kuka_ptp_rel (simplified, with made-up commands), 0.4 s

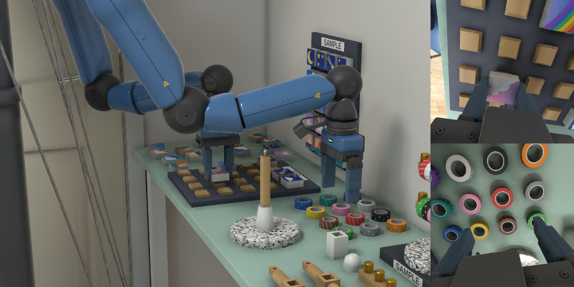R joints 17 23 82 0 -105 -17, 549 -362 77, 0 0 -100, 0 -100 0, 94. L joints -44 10 95 0 -106 132, 379 -71 47, 0 1 -100, 100 -3 0, 41. Torso joints 709. Base. Camera -149 -1628 568, 31 91 -26, 95 -32 -1

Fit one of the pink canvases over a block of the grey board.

R: PTP_REL {A1 0.01, A2 0.06, A3 -0.13, A4 0.01, A5 0.05, A6 -0.01}
L: PTP_REL {A1 0.08, A2 -0.29, A3 -2.43, A4 0.01, A5 2.69, A6 -0.07}
L: GRIP(31.5)
